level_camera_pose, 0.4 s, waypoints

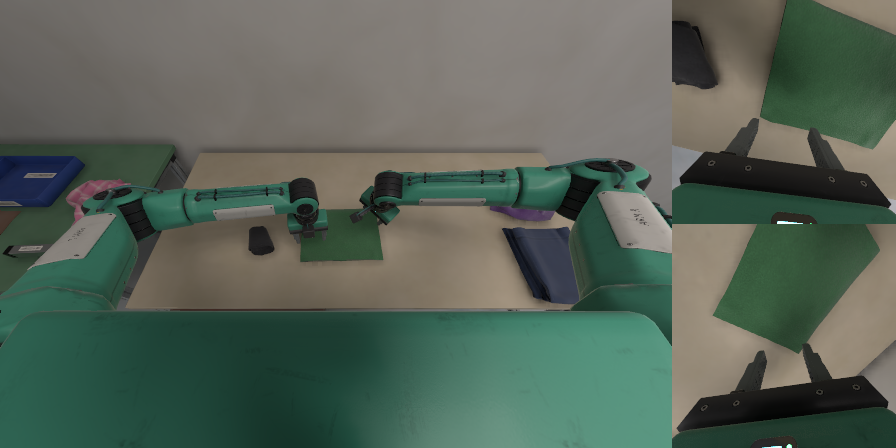R 123 613 424, -2 95 30, -71 -22 67, 53. L -81 638 353, 0 100 0, 99 0 14, 73. Base. Head 0 57. Camera 1550, 0 84 54, 100 0 0
R531653356498595530429478567053 L480660338500600500599500514073 B500500500 E500500

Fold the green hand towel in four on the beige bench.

R522657366498598519414489550053 L491661336501600500600499509068 E501500
